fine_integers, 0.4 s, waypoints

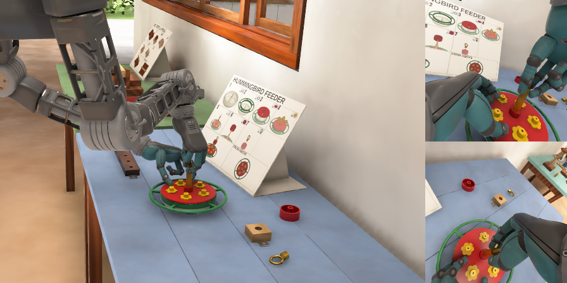R 427 -70 113, -1 27 -96, 7 -96 -27, 10, tips 15 31 124, 24 58 126, 6 55 124, -10 43 56. L 432 -18 56, 2 -78 -63, -99 5 -10, 52, tips 16 -13 125, 24 -80 125, 6 -80 125, -10 -40 66. Base. Camera -281 -1199 640, 54 78 -32, 83 -55 6
42727,-6970,11313,-28642,-1017,-64,1029,1460,3117,12449,2441,5764,12602,602,5530,12431,-989,4265,5574,43184,-1756,5592,16258,-17900,8769,5177,1575,-1349,12470,2385,-8034,12514,596,-8019,12517,-1006,-4034,6587,0,0,0

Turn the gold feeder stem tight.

42807,-6876,11261,-25986,-12586,1661,2249,1552,2880,12450,2340,6602,12508,591,6487,12533,-989,4165,6074,42503,-1629,4347,16363,-17916,8513,4983,700,-1360,12331,2382,-8069,12515,252,-7647,12510,-1012,-4083,6561,2,5,1
